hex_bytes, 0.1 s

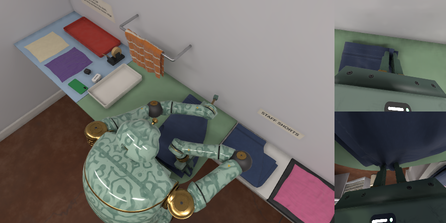R 120 1112 281, 35 89 -30, 64 1 77, 24. L 256 1085 661, 20 79 57, 73 27 -63, 9. Base. Camera 1129, 0 86 51, 100 1 0

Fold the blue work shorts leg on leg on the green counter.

80080C800800800800CBF800800800800800800FFF800800800
